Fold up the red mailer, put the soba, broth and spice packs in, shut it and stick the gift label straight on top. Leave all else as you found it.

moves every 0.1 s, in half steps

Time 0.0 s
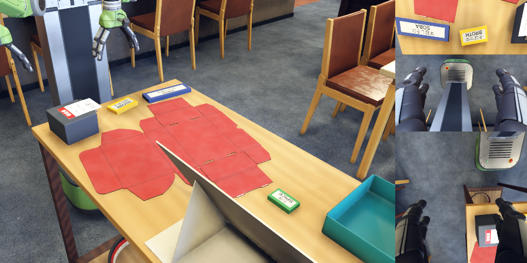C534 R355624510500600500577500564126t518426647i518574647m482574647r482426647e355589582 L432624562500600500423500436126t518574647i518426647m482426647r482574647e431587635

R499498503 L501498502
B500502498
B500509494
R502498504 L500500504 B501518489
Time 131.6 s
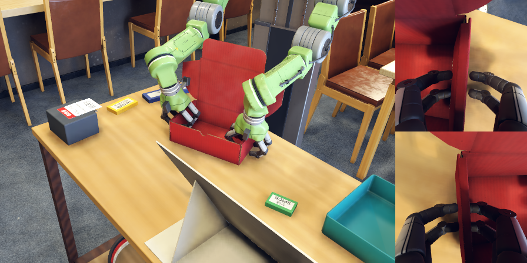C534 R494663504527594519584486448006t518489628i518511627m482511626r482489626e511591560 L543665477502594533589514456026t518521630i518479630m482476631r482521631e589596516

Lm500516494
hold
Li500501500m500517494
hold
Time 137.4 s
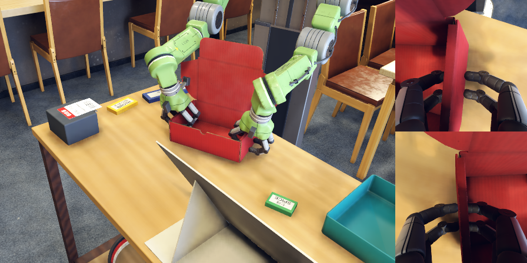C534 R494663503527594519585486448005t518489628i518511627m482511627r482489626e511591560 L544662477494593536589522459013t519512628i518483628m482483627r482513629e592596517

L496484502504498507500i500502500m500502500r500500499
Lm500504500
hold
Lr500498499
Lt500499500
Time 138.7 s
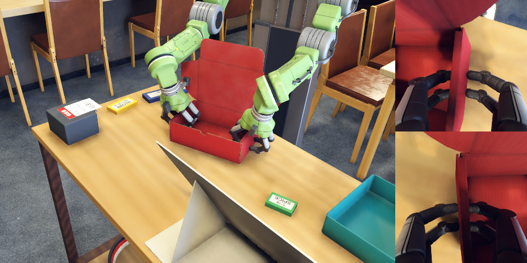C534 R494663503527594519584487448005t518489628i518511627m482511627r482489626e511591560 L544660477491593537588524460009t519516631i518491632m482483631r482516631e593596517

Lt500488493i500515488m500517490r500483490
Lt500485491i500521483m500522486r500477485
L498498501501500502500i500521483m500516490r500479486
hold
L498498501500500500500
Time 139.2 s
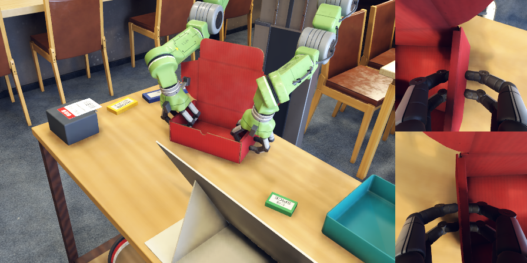C534 R494663503527594519585487448005t518489628i518511627m482511627r482489626e511591560 L544661477491593537588524460006t519513629i518491631m482490627r482513630e593596517

L498504501499502494500
L500510500498504487500
L501514502497504488500
L499516503496502493500
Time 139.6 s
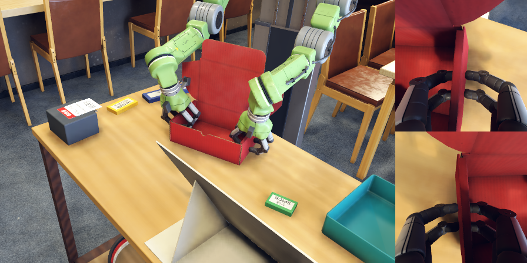C534 R495663503527594519584487448006t518489628i518511627m482511627r482489626e511591560 L544662477499594535589517458005t519513630i518491630m482490627r482513629e590596517

L499520503497500495500
L499526503498500496500t499487492i500520486
L501526502501500497500
hold
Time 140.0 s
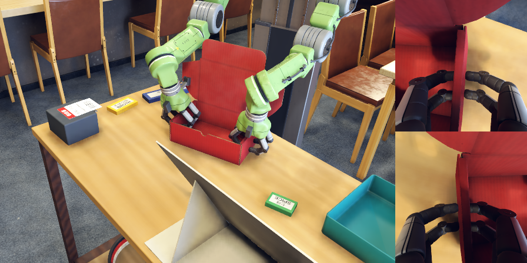C534 R495663504526595519585487448006t518490628i518511627m482511627r482489626e510591559 L544663477502595532589513456005t519513628i518491629m482490626r482512628e589595517

hold
L500516500t500490495i500516491m500512495r500485492
L500508500t500497499i500506498m500505499r500494498
L501500502t500501500i500501500m500501500r500499500
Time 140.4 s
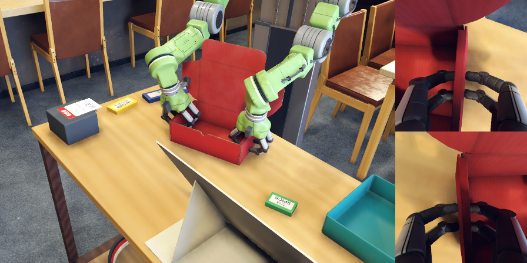C534 R495663504527594519584487448006t518490628i518511627m482511627r482489626e511591560 L544663477503594533589513457005t518513629i518492629m482490626r482513629e589595517

L501494502i500499500m500499500r500501500
L501492502t500502499i500498500m500498500r500501500
L500490500t500502500i500498500m500497500r500502500
L500490500t500506500i500493500m500494501r500506500
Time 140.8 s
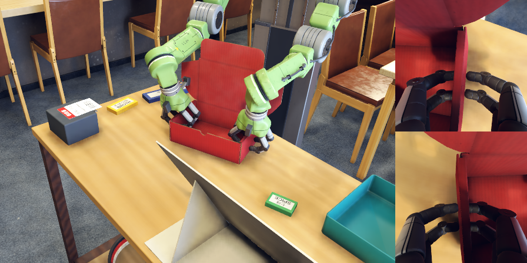C534 R494663504527594519584487448005t518489628i518511627m482511627r482489626e511591560 L544661477502594533589513457011t518516629i518489630m482488626r482515629e590595517

L500484500t500511502i500483500m500486503r500512501
L501456502t500515503i500478500m500482504r500517502
L500428500500502500500t500515506i500480506m500482509r500517507
L500410500498504501500i500489506m500488507r500511506
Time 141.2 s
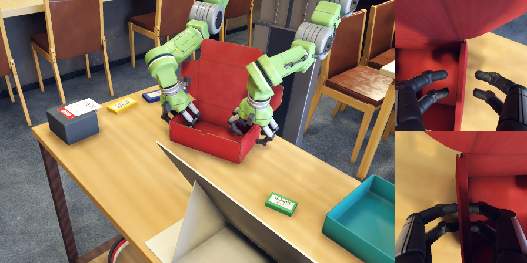C534 R494663504527594519584487448005t518489628i518511627m482511627r482489626e511591560 L545650477502594533589513456050t518533634i518467633m482469633r482532634e590593517

L503404496498510501500
L508412489495528507500
L515428481490546512500m500499500
L521444479486556513500
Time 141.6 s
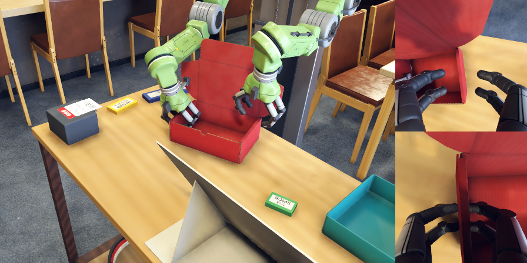C534 R494663504527594519584487448005t518489628i518511627m482511627r482489626e511591560 L546634474502596527578515440055t518535636i518464636m482465636r482535636e591583518

L521456479486558513500
L521462479486556513500
L520464477485556514500
L521464479484556512500
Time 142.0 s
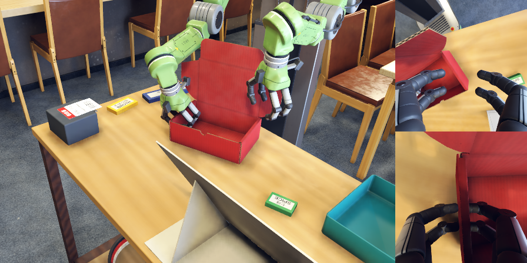C534 R494663504527594519584487448005t518489628i518511627m482511627r482489626e511591560 L552624469500599514539512409055t518535635i518465636m482465636r482535636e594579521

L522462485484554512500
L525456497481554511500
L528452506480554510500
L533446522477554507500
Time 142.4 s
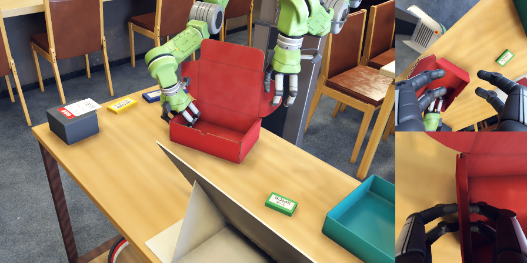C534 R494663504527594519584487448005t518489628i518511627m482511627r482489626e511591560 L557614468495600500499500400055t518535635i518465636m482465636r482535636e600576527

L535442536474554506500e541502560
Re499500498 L536440547473552504500e542514564
L530444552473550504500e542514564
L507462564472540502500e541516567
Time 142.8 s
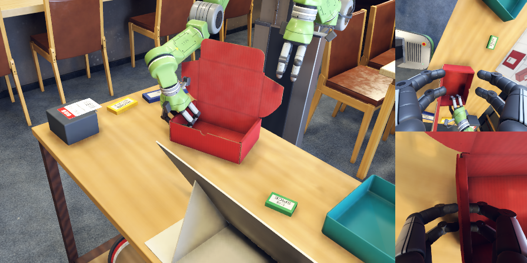C534 R494663504527594519584487448005t518489628i518511627m482511627r482489626e511591560 L564602477487597482463478410055t518535635i518465636m482465636r482535636e609578542

Re500500500 L476484574475528499500e538524555
L444498572482516500500
L423506562489506501500
L416512552
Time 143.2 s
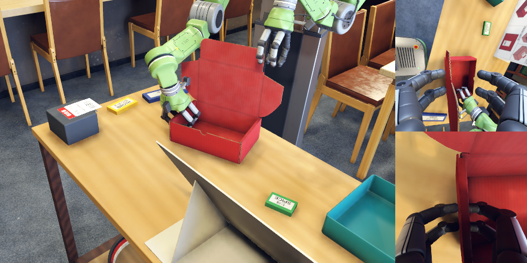C534 R494663504527594519585487448005t518489628i518511627m482511627r482489626e510590560 L552601492485594471454467418055t518535635i518465636m482465636r482535636e614583549

L425516548496500502500
L466544557495500504500
L507572570495500504500
L529558568
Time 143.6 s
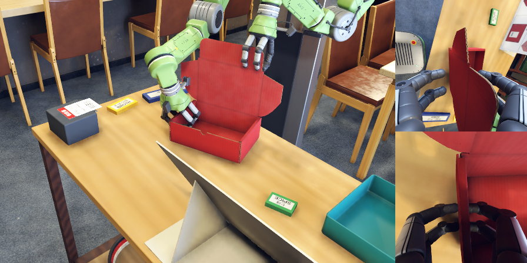C534 R494663504527594519585486448005t518490628i518511627m482511627r482489626e511590560 L547612504483593467454463419055t518535635i518465636m482465636r482535636e618589550

L531528554503500501500
L523514542506500499500
L517512534505500497500
L511508522r500500499
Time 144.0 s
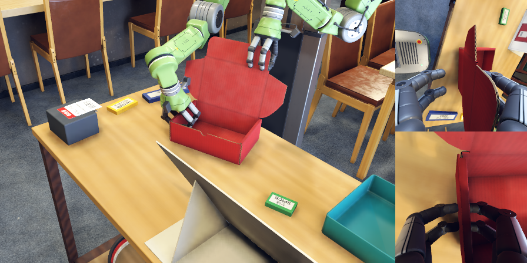C534 R495663504527594519584487448006t518490628i518511627m482511627r482489626e511590560 L552614513483594469454465418055t518536635i518465636m482465636r482536636e627591553

hold
hold
L498500501
Lt500508507i500505503m500505503r500495503
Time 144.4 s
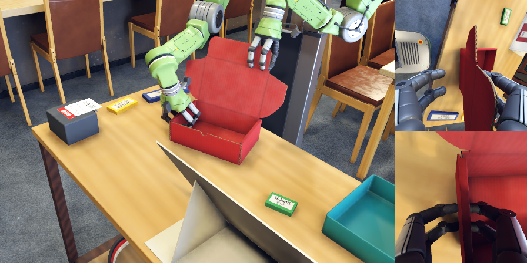C534 R495663504527594519584487448006t518490628i518511627m482511627r482489626e511590560 L552614513483594470454465418056t518536636i518465636m482465636r482536635e628591553

hold
Lt500504506i500509500m500509500r500495503
Lt500482500i500513496m500513496r500494503
Lt500480499i500513496m500513496r500494503
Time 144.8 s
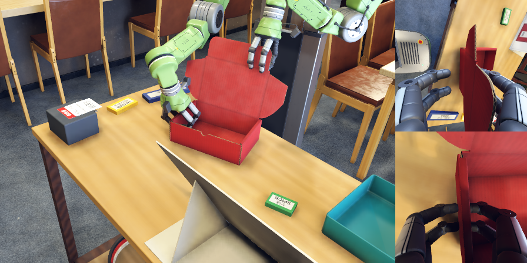C534 R495663504527594519584487448006t518490628i518511627m482511627r482489626e511590560 L552614513483594470454465418041t518533643i518476636m482476636r482534640e627590553

Lt500484500i500512496m500512496r500494503
Lt500486499i500512495m500512495r500494503
Lt500484497i500511494m500511494r500494502
Lt501484495i500510495m500510495r500497502
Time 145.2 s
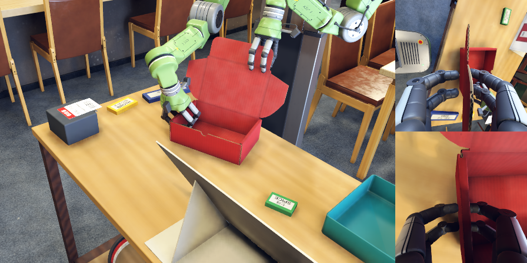C534 R495663504527594519584487448006t518490628i518511627m482511627r482489626e511590560 L552615513483594470454465418011t518517642i518490630m482490630r482526643e627590553

Lt501492496i500509496m500509496r500500502
Lt501503498i500508497m500508497r500502502
Lt500510499i500508497m500508497r500503502
Lt499510499i500508497m500508497
